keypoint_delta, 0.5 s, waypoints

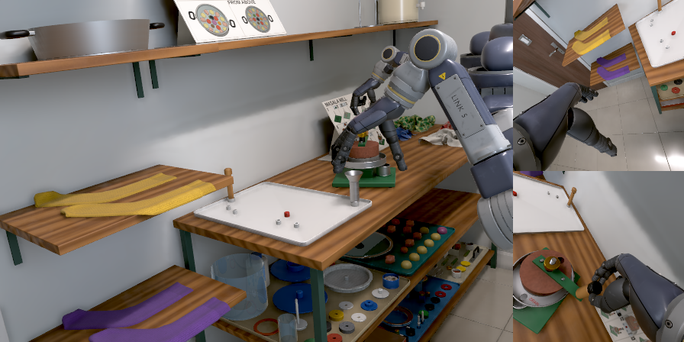R 390 329 1838, 0 100 -1, -99 1 13, 22, tips 14 27 124, 24 64 125, 7 64 125, -10 40 65, -21 39 59. L 197 259 886, 0 100 0, 94 0 -35, 96, tips 15 12 123, 21 -106 124, 4 -106 125, -13 -107 122, -28 -104 102. Base. Camera 567, -3 27 96, 100 9 0

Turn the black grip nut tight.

R501500499471499484529499517t502518495i498491498m499493497r500500495l501500495 L501500499499500501499500501 B500500500
